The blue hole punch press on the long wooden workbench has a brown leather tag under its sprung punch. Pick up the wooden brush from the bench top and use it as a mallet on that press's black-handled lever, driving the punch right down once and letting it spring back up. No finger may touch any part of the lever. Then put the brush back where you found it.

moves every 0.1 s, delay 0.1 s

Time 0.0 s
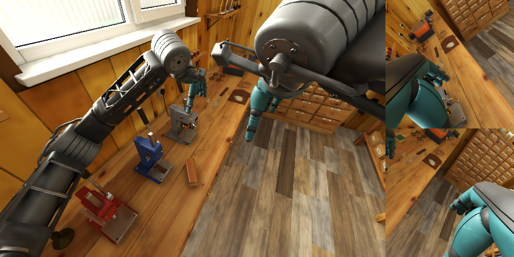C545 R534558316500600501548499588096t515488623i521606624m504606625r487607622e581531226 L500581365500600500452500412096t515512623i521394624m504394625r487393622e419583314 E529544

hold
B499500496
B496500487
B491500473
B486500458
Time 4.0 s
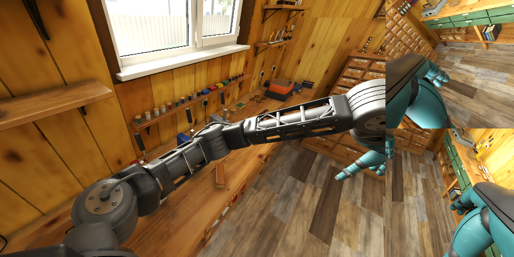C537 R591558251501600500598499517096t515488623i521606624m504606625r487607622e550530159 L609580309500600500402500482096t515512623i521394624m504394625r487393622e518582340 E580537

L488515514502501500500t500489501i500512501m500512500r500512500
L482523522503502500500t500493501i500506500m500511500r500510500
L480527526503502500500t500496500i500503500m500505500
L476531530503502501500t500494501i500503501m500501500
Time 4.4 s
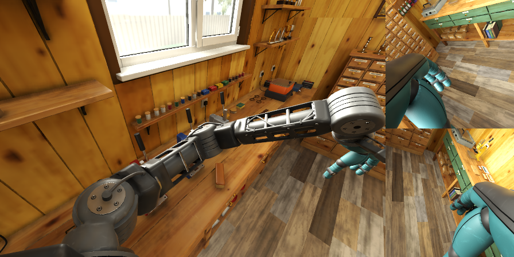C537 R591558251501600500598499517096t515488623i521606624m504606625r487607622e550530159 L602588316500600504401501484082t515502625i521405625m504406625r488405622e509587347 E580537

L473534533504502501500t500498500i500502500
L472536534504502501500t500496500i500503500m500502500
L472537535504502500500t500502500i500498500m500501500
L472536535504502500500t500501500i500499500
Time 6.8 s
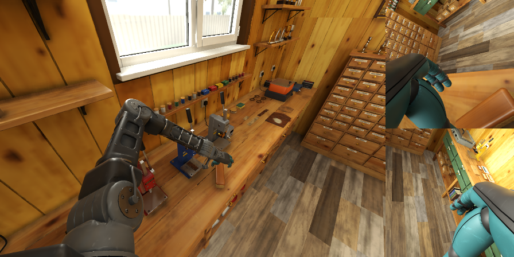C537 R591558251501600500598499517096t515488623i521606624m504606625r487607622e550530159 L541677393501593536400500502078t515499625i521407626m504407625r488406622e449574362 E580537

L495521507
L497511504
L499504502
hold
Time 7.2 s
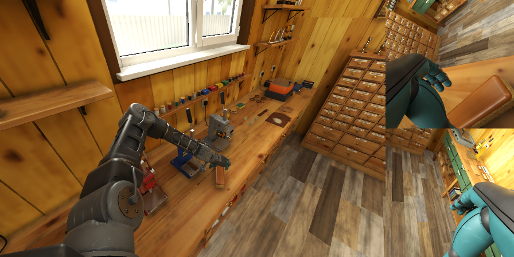C537 R591558251501600500598499517096t515488623i521606624m504606625r487607622e550530159 L539683395501593537400500503078t515499625i521407626m504407625r488406622e450577363 E580537

hold
L500500500
L502506502500501500500t500499500m500501500r500504500
L506515506500503500500t500489501i500506501m500504500
L510524509500504500500t500498500i500501500m500501500
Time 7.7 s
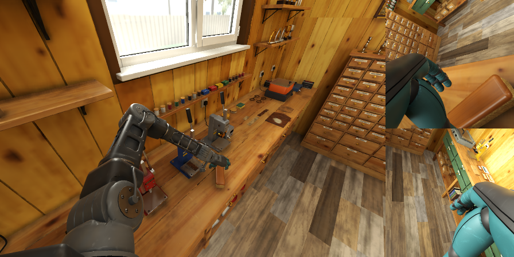C537 R591558251501600500598499517096t515488623i521606624m504606625r487607622e550530159 L540684396501593537400500503076t515498625i521407626m504407625r488408622e451580363 E580537

L512531510500505500500t500488500i500507500m500504500
L512534510500505500500t500504499i500497499m500501500
L510533508t500493500i500504500m500505500
L506528505501502500500t500506499i500499500m500499500
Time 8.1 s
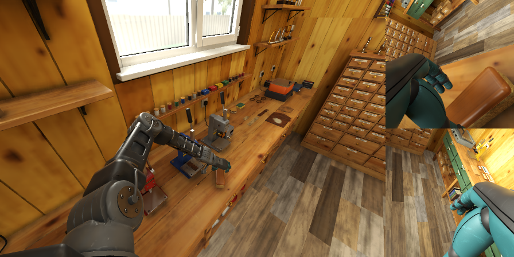C537 R591558251501600500598499517096t515488623i521606624m504606625r487607622e550530159 L544696400504593537400500510067t515492625i521410626m504411625r488410622e459591362 E580537

L501523502m500499500
L500516501
L500508501
hold
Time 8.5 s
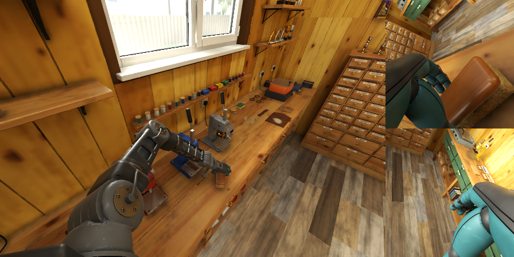C537 R591558251501600500598499517096t515488623i521606624m504606625r487607622e550530159 L545705400504593538401500511070t515496624i521411626m504410625r488410622e462595361 E580537

hold
L500500500t500489500i500508500m500510500r500509500
Lt500487500i500510500m500512500r500512500
Lt500488500i500510500m500512500r500512500
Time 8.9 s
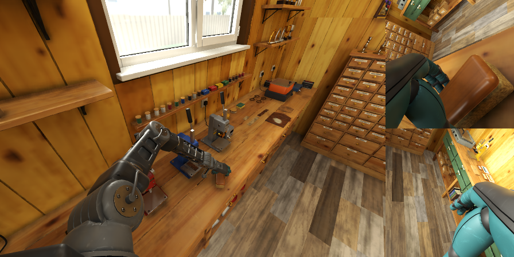C537 R591558251501600500598499517096t515488623i521606624m504606625r487607622e550530159 L545705400504593538401500511060t515491624i521415626m504416625r488415622e462595361 E580537

Lt500499500i500511500m500512500r500512500
Lt500498500i500501500m500501500r500501500
Lt501482498i500505499m500501499r500501499
Lt502468494i500509498m500502498r500502499
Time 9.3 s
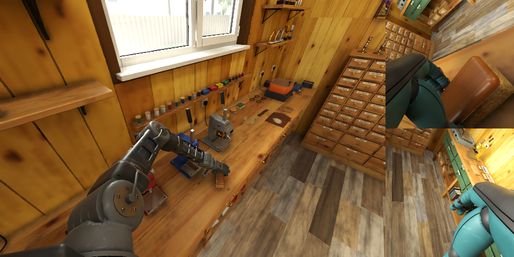C537 R591558251501600500598499517096t515488623i521606624m504606625r487607622e550530159 L545705400504593538401500511052t515490624i521422626m504423626r487423622e462595361 E580537

Lt502466492i500515497m500507497
Lt502467492i499519496m500512497
Lt501468492
hold
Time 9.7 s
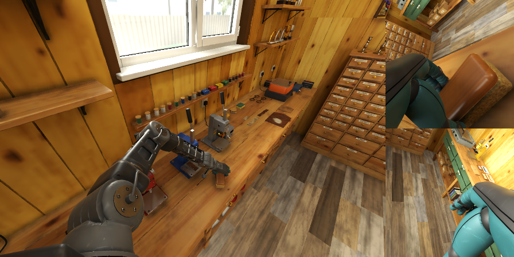C537 R591558251501600500598499517096t515488623i521606624m504606625r487607622e550530159 L545705400504593538401500511049t516485624i520421625m504421625r487421622e462595361 E580537

hold
L500489500
L500477500
L501463501500499499500
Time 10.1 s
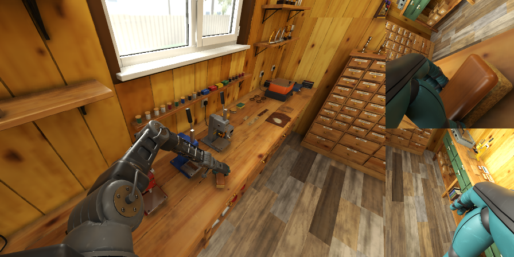C537 R591558251501600500598499517096t515488623i521606624m504606625r487607622e550530159 L545701400504593538401500511049t516486624i520422625m503422625r487422622e461593362 E580537

L500456500500497500500
L499450498500494500500
L499445498500492500500
L499443498501490500500t500467492
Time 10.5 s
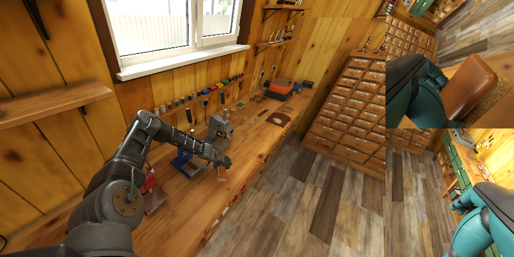C537 R591558251501600500598499517096t515488623i521606624m504606625r487607622e550530159 L544682400501592538400500504049t516486624i520422625m503422625r487422622e453581363 E580537

L499442497501489500500
L498443497501488500500
L498443497501488501500
L498443498501488501500
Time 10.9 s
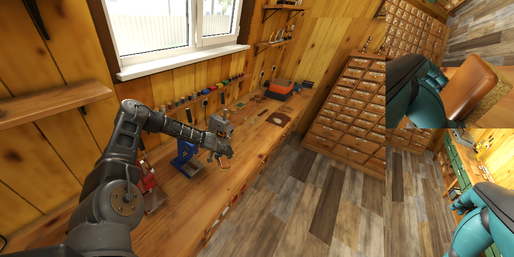C537 R591558251500600500598499517096t515488623i521606624m504606625r487607622e550530159 L543659399495592540401500488049t516486624i520422625m503422625r487422622e445571362 E580537

L499443497501488500500e483487495
L498443498501488500500t499467492i500518497
L499443498501488500500
L497443499501488501500
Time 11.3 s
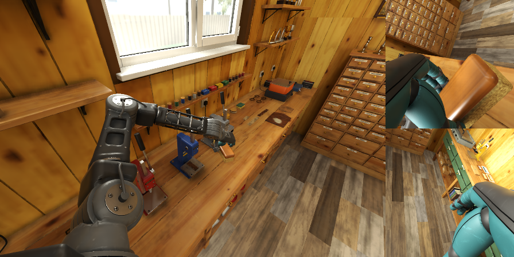C537 R591558251501600500598499517096t515488623i521606624m504606625r487607622e550530159 L542636398488591539404500471049t515486624i520422625m503422625r487422622e439566360 E580537

L495444501501487501500
L490445505501487501500
L486447511502487501500
L479451517502487501500
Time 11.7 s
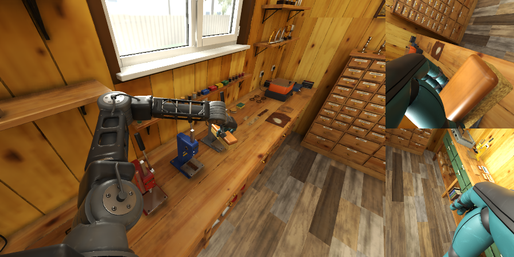C537 R591558251501600500598499517096t515488623i521606624m504606625r487607622e550530159 L538614400481590538411500455049t515486624i521422625m503422625r487422622e436563358 E580537

L474456522502487502500
L469460527503488502500e490497496
L468464529503489502500e488496495
L466467531503489502500
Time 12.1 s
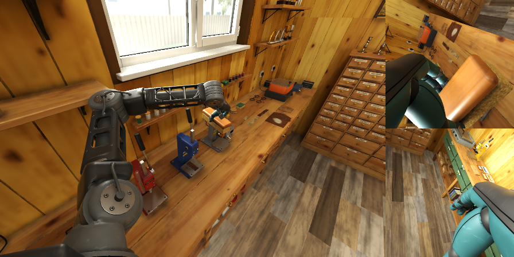C537 R591558251501600500598499517096t515488623i521606624m504606625r487607622e550530159 L526598409473589537420500440049t515486624i521422625m503422625r487422622e432561357 E580537

L465469532503489503500
L466471534503491503500
L467475534503493503500
L469480533504496503500
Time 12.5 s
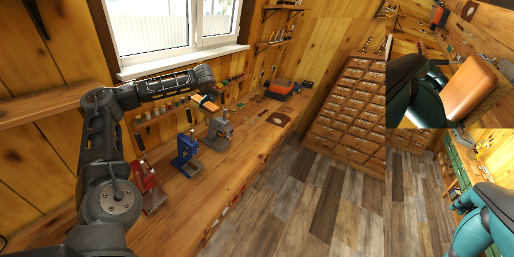C537 R591558251501600500598499517096t515488623i521606624m504606625r487607622e550530159 L511586424464586536429500430049t515486624i521422625m503422625r487422622e429559355 E580537

L473485530504498503500
L478489526503499503500
L484492520502499502500
L491495512
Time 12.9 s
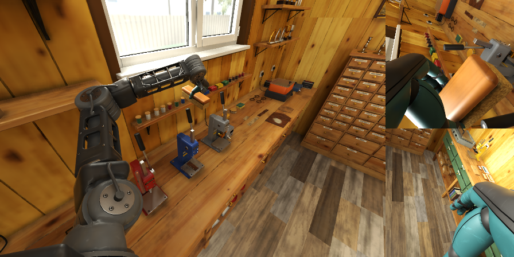C537 R591558251501600500598499517096t515488623i521606624m504606625r487607622e550530159 L503582433461583539430500429049t515486624i521422625m503422625r487422622e427557354 E580537

Lt499467491r501505499
hold
hold
L490500508
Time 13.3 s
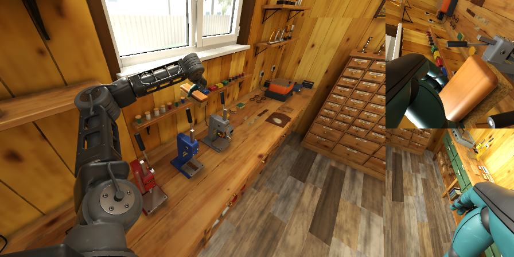C537 R591558251501600500598499517096t515488623i521606624m504606625r487607622e550530159 L502581434460583539430500429049t514486624i521422625m504422625r487421621e427557354 E580537

L480500517500500501500
L469500525
L465500529
L460501533499500500500
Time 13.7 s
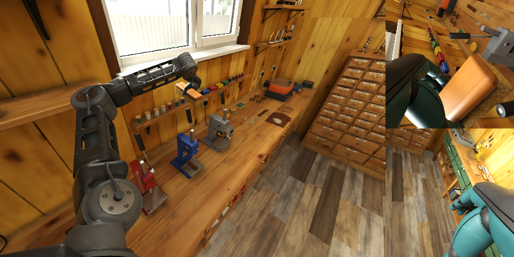C537 R591558251501600500598499517096t515488623i521606624m504606625r487607622e550530159 L489582444460583539430499429049t514486624i521422625m504421625r488421621e424556352 E580537

L458502535
L460511533499500501500
L465524529499500501500
L478538518
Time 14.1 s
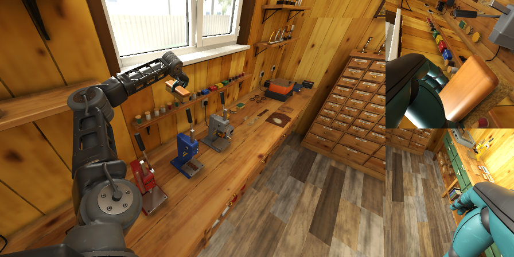C537 R591558251501600500598499517096t515488623i521606624m504606625r487607622e550530159 L475586456459583537430497429049t514486624i521422625m504422625r488421621e423558352 E580537

L489547509
L498548501
L502542498
L508527493
